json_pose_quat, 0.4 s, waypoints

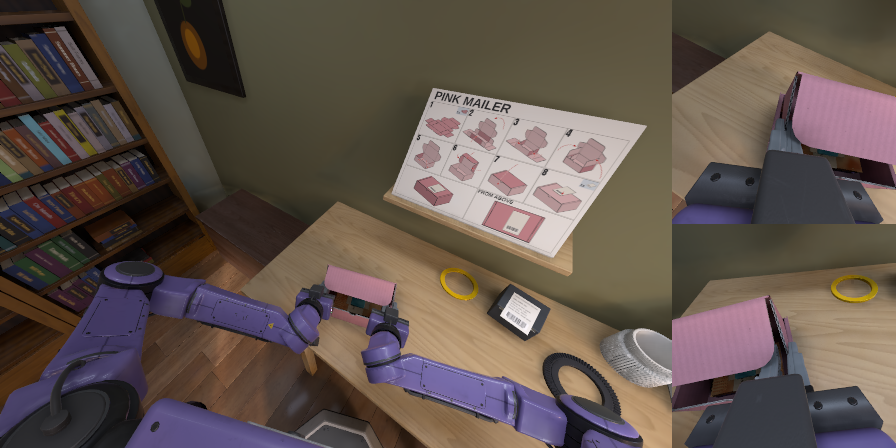R 453 -68 126, 84 -10 -53, -14 -99 -3, 14. L 474 130 125, 84 -6 -54, -5 -100 3, 2. Base. Camera 129 18 768, 68 16 -71, 22 -98 0
{"right": {"position": [0.453, -0.068, 0.126], "rotation": [0.020, 0.872, -0.067, 0.484], "gripper": 0.014}, "left": {"position": [0.474, 0.130, 0.125], "rotation": [0.024, 0.876, -0.014, 0.481], "gripper": 0.002}, "base": [0.000, 0.000, 0.000]}

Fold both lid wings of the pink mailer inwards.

{"right": {"position": [0.428, -0.088, 0.169], "rotation": [0.014, 0.955, -0.003, 0.295], "gripper": 0.038}, "left": {"position": [0.473, 0.130, 0.125], "rotation": [0.023, 0.875, -0.014, 0.483], "gripper": 0.000}}
